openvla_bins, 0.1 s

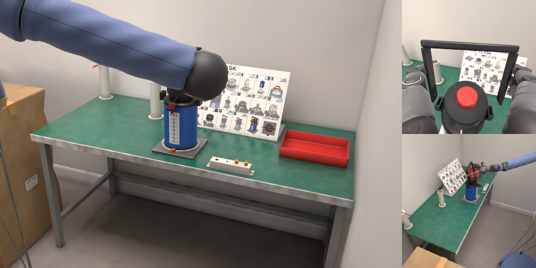R -87 -304 1676, 25 -15 96, 97 6 -24, 152, tips 0 -100 172, 15 99 173, -15 100 172. Base. Camera 846, 2 -90 -43

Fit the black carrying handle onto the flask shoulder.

130 135 131 133 131 133 255 128 128 128 128 128 128 128 128 128 128 128 128
